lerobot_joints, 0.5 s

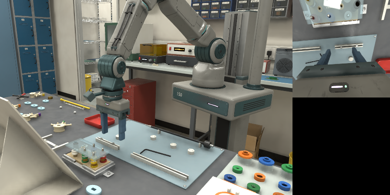R joints 5 47 16 99 -20 36 6, 589 63 56, 0 0 -100, 29 -96 0, 70. Torso joints 544. Camera 922 724 385, -56 -79 -27, -82 57 2
{"j1.pos": 4.6, "j2.pos": 47.4, "j3.pos": 15.8, "j4.pos": 98.9, "j5.pos": -19.9, "j6.pos": 36.4, "j7.pos": 5.8, "grip.pos": 64, "t1.pos": 543.6}

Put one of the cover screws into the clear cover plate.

{"j1.pos": 4.0, "j2.pos": 49.3, "j3.pos": 15.0, "j4.pos": 98.6, "j5.pos": -20.4, "j6.pos": 34.7, "j7.pos": 6.1, "grip.pos": 18, "t1.pos": 543.6}
